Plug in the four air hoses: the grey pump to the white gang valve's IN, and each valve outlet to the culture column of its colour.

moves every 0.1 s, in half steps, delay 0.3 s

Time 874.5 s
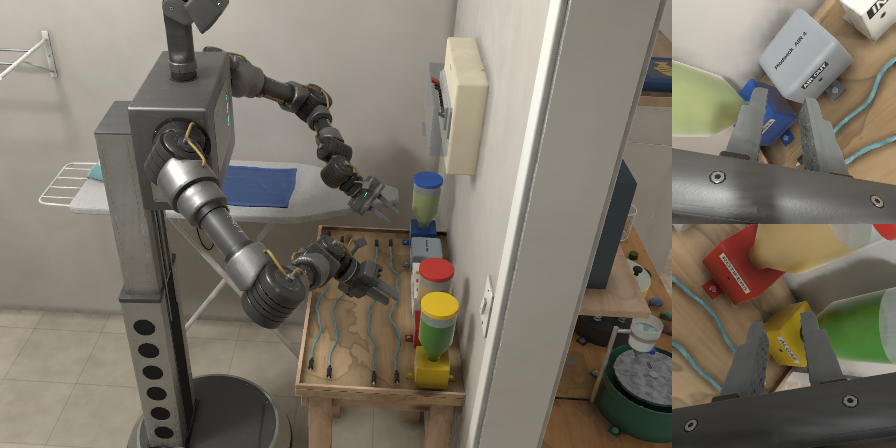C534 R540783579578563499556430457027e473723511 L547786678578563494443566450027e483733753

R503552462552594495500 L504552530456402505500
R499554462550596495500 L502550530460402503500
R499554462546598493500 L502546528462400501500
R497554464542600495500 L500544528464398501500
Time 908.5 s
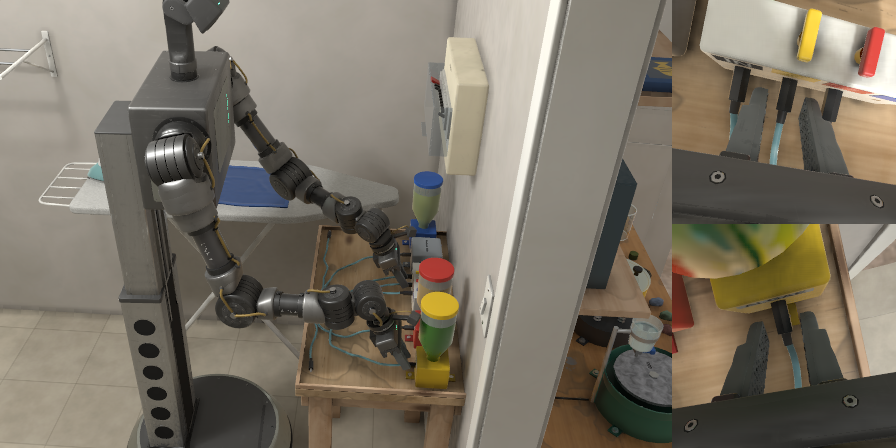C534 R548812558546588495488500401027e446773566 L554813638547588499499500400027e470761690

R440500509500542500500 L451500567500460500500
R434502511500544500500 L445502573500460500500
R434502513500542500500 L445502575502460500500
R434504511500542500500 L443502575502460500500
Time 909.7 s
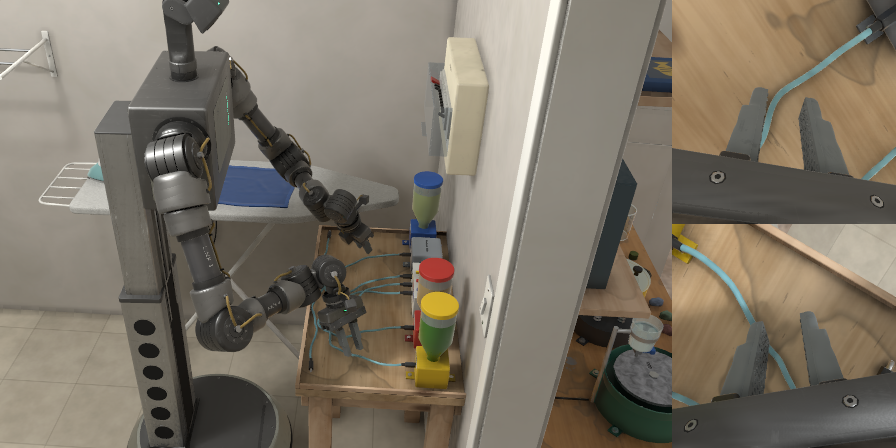C534 R515810563529588463421500439027e443764532 L525810674535588532568499426027e467763720

R436510513500542500500 L441506573502460500500
R442516513500542500500 L441510571502458500500
R450524511500540502500e482518520 L443514567500458500500e459508543
R460528509500536502500e461530533 L449520559500460502500e430526529
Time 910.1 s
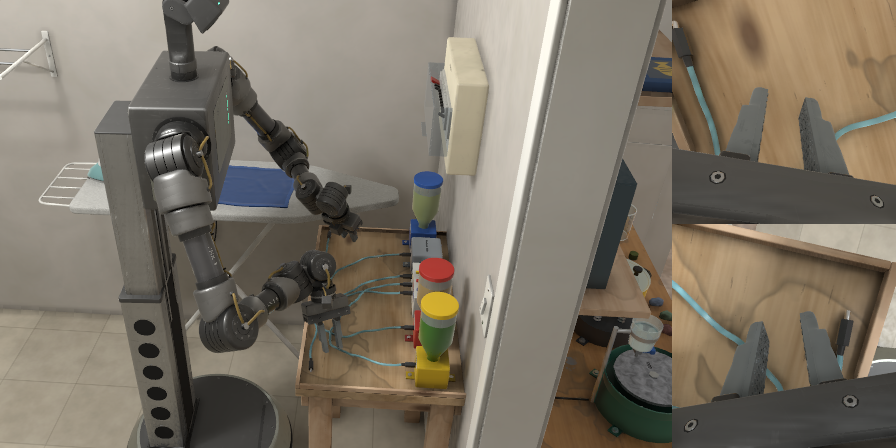C534 R500811566516588455405500467027e446761529 L513810690524588540587500450027e465761734

R472524506502526500500e453532533 L457524551500462500500e424532513
R482516502500516500500e462524525 L467524539500468500500e442526503
R494508500500508500500e480512514 L478520524500476500500e464516501
L490514512502486500500e482508498
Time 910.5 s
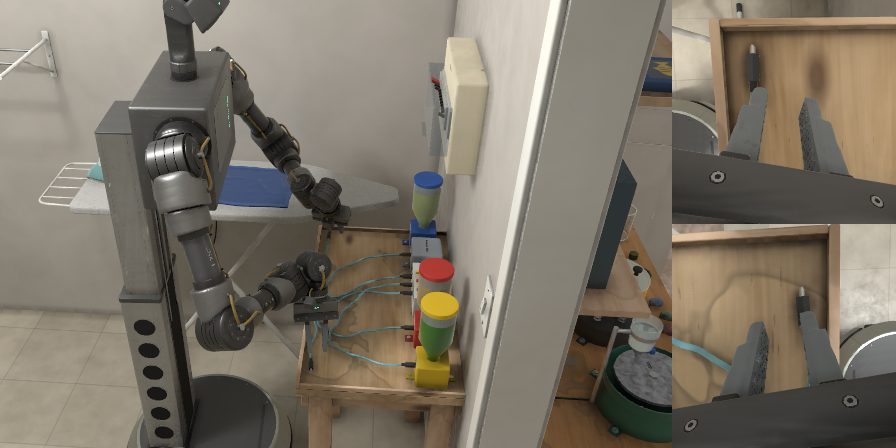C534 R493815567505588453401500489027e443764533 L503813701513588545596500472027e458762740

Le494504498
R500504500 L500506502500498500500
hold
L498502500
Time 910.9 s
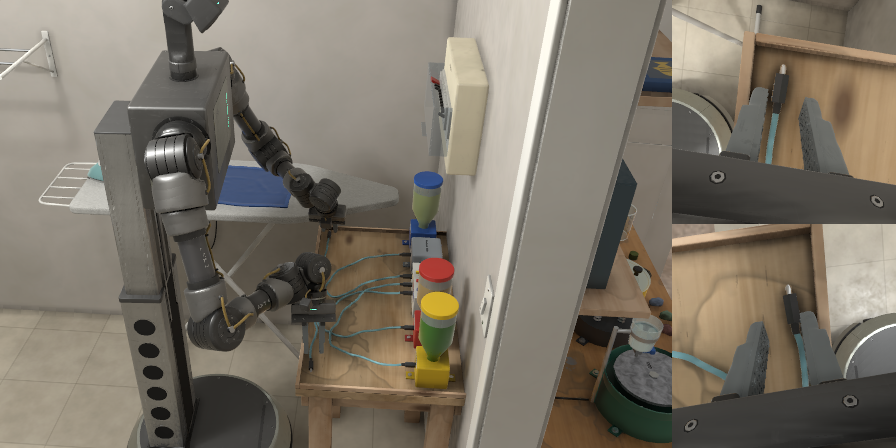C534 R491816568502588453400500494027e438767536 L500816706506588547599500487027e449766740

hold
hold
R502502500
R502502500
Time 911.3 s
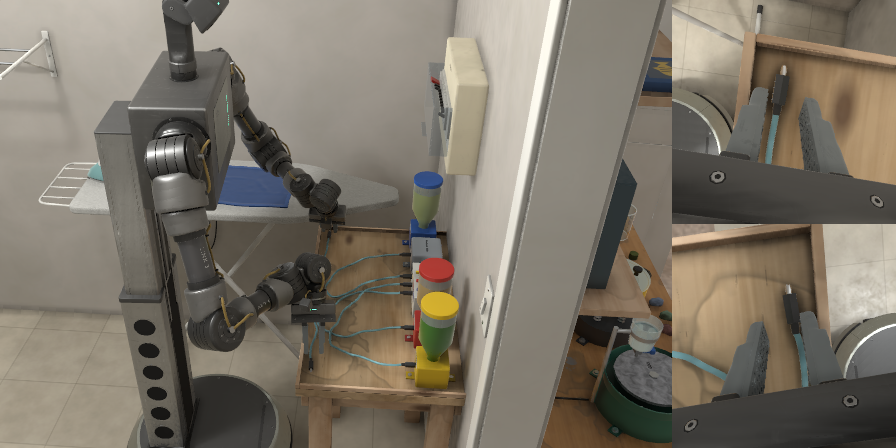C534 R491816568503588453400500494027e438767536 L499816706506588546599500487027e449767740

hold
hold
R500506496500502500500 L500506504500498500500
R500510490 L500512508500496500500
R500518486500504500500 L500520510500496500500
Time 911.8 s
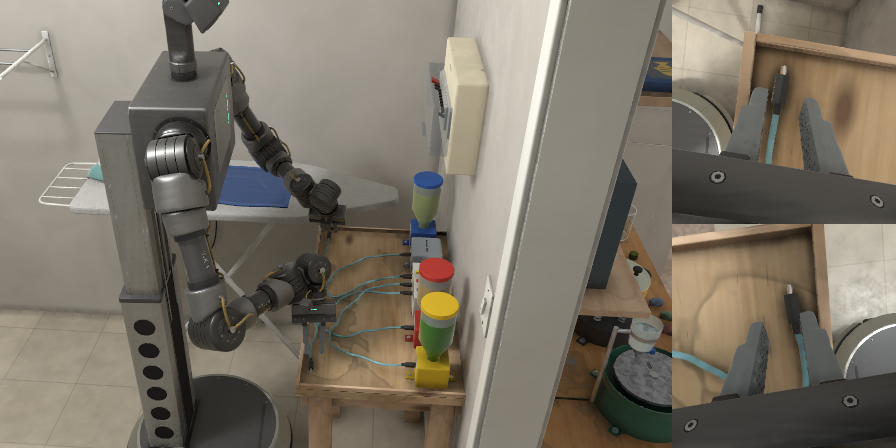C534 R491816568503588453400500494027e438767536 L499816706506588546599500487027e449766740

R498522484500504500500 L498526510500496500500
R498524490500504500500 L500528508
R498522494 L500528506500498500500
R500520500 L500522502
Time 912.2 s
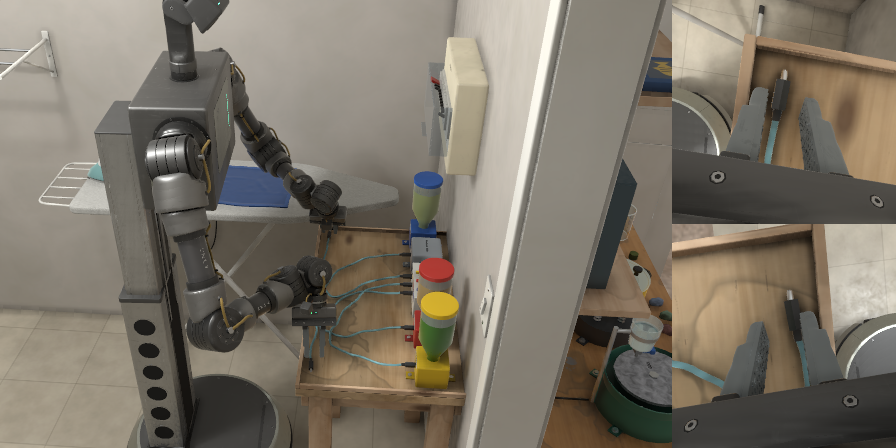C534 R491819565501588453400500497027e437768536 L499819707505588547599500490027e447767740

R500520500 L500516500
R500516500
R500510500 L500504500
hold
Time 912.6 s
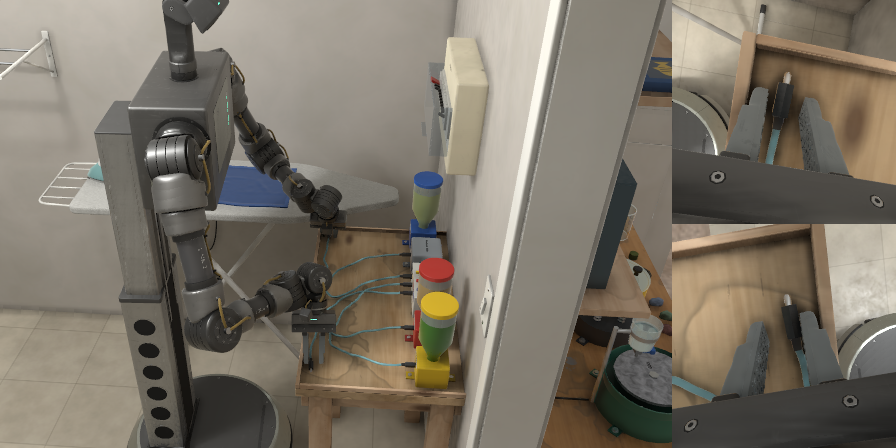C534 R491822565501588453400500497027e436768536 L499823708504588547600500491027e446768739

hold
R500502500500500500473 L500502500500500500473
hold
hold
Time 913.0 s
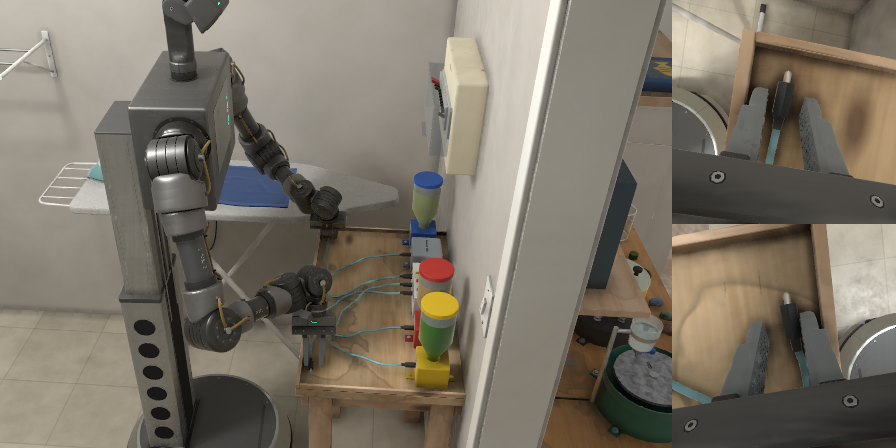C534 R491824565501588453400500497027e436768537 L499824708504588547600500491027e446768739

hold
hold
hold
hold
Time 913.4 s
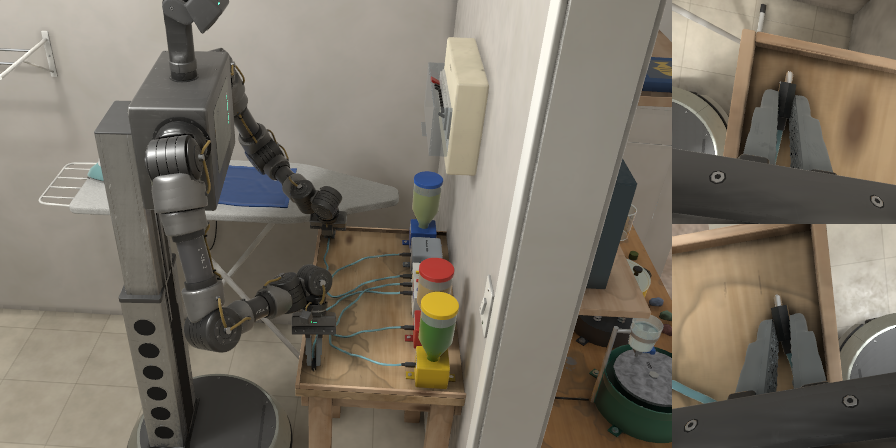C534 R491824565501588453400500497011e436768537 L499824708504588547600500491011e446768739

hold
R502496502500494500500 L502496500500506500500
R508486504500488500500 L506486500500512500500
R518472512500478500500 L516474500500524500500
R528460520500470500500 L528466498500532500500
R541454531500462500500 L542466497500540500500
R553452541500458500500 L552468497500542500500
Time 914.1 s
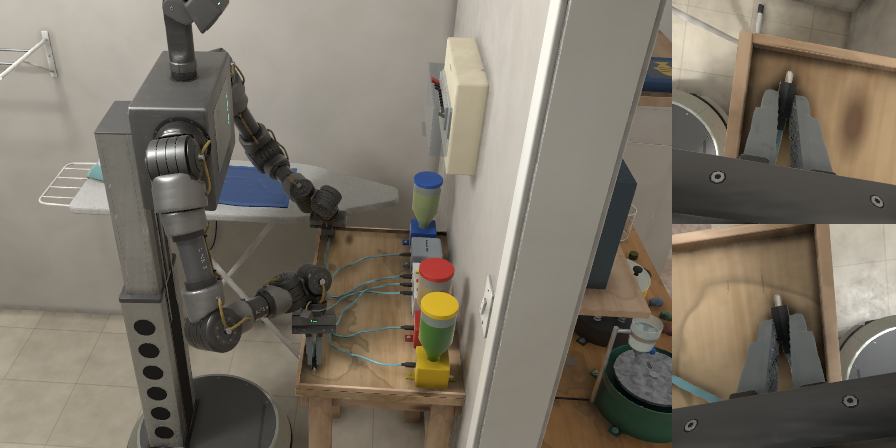C534 R492822565503588453400500492011e437768536 L500822708507588546599500485011e447767741

R561460549500458500500 L558476497500542500500
R565470551500458500500 L560486495500542500500
R565484551500458500500 L562494495500544500500
R563492551502458500500 L560498495500544498500
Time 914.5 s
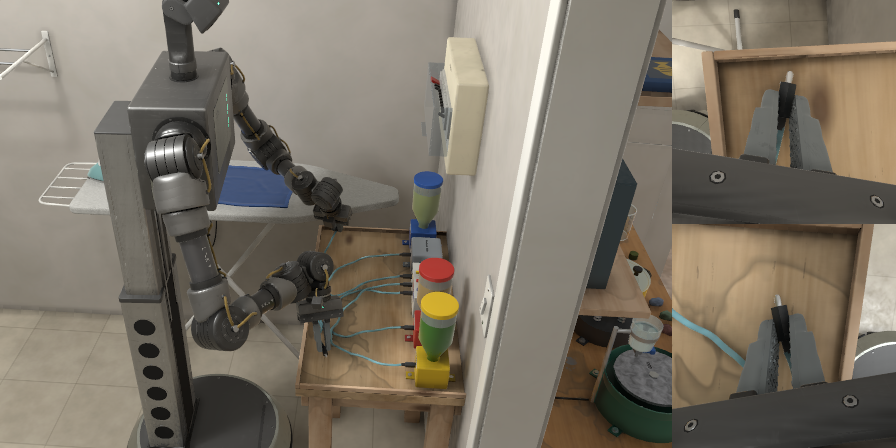C534 R499814570514588455404500471011e441767536 L507816707517588544593500463011e449766743

R563498553502458500500 L560500495500544498500
R563500553502458500500 L558502493500544498500
R565500553500458498500 L560502493500544500500
R563500551500458498500 L560502493500542500500
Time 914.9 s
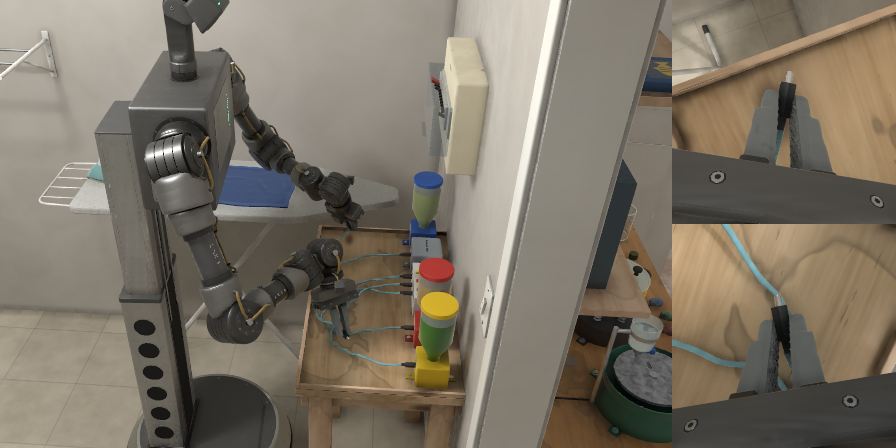C534 R513810581527588461418500442011e449767544 L520814706530588536576500435011e449766741

R563500551500458500500 L558502493500542500500
R563500551502458500500 L558502493500544500500
R561502551502458500500 L558502493500544500500
R561504553500458498500 L558502493498544500500
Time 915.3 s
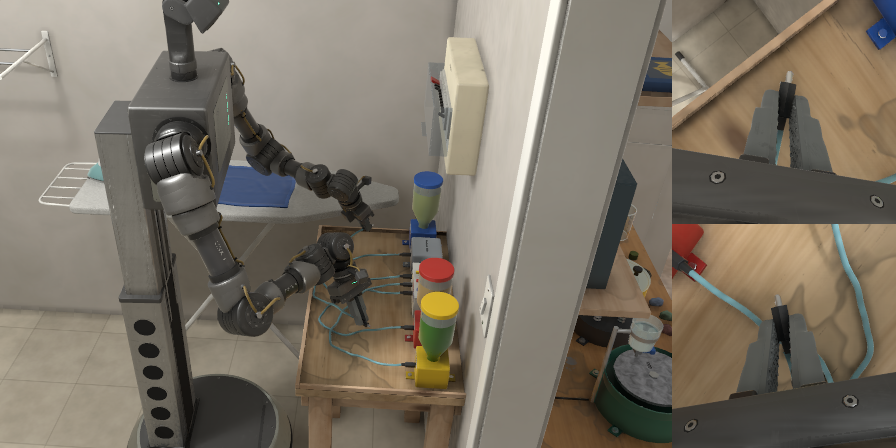C534 R524809590536588469435500424011e453767549 L531814705538588527557500418011e447769736

R557506551500458498500 L554502491500542498500
R555510549500458500500 L550502493500542498500
R547518541502460500500 L544502493500542498500
R537524533502462500500 L536502493500538500500
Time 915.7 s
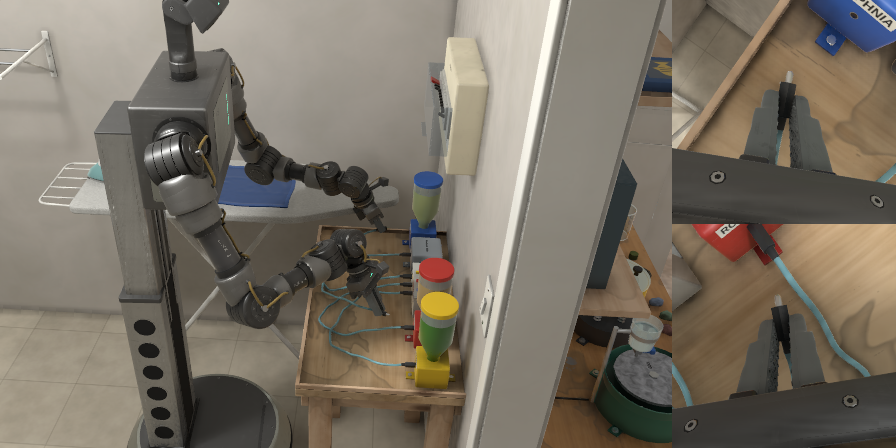C534 R536809600543588480459500409011e457768557 L542814704544589515531500405011e447772727

R522522522500472500500 L524502494500530500500
R512516514500482500500 L514502496500520500500
R506508506500490500500
R502504502 L500502500500504500500
